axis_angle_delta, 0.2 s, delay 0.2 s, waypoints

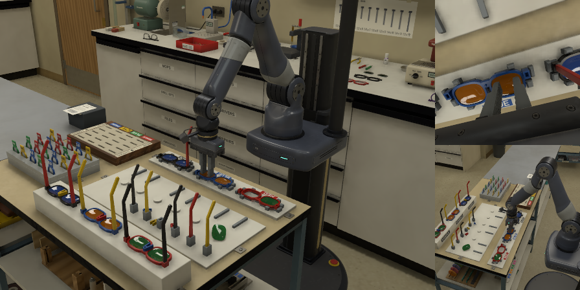R 444 -34 25, 1 0 -100, -1 -100 0, 22. Base. Camera 1452 892 730, -69 -60 -41, -66 75 1

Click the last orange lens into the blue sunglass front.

position: 2.2 0.4 2.1; rotation: 0.16 0.98 0.10 0.4; gripper: 2.6
base: 0.0 0.0 0.0
